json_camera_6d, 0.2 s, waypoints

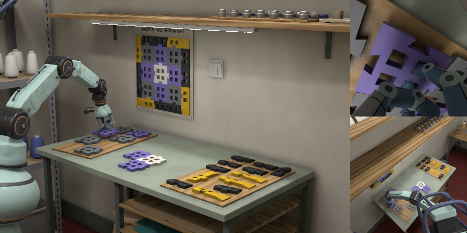R -368 72 2763, 13 91 40, 58 -39 71, 21, tips 0 28 102, 13 6 147, -11 6 147. Base. Camera 749, 0 -97 -23
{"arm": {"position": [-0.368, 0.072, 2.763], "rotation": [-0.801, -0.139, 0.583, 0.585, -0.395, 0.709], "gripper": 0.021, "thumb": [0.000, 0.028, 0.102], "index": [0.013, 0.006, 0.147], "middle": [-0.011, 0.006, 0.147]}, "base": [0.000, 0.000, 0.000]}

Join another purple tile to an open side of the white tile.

{"arm": {"position": [-0.357, 0.061, 2.737], "rotation": [-0.793, -0.145, 0.592, 0.597, -0.384, 0.704], "gripper": 0.006, "thumb": [0.000, 0.028, 0.102], "index": [-0.004, 0.005, 0.139], "middle": [0.008, 0.004, 0.138]}, "base": [0.000, 0.000, 0.000]}
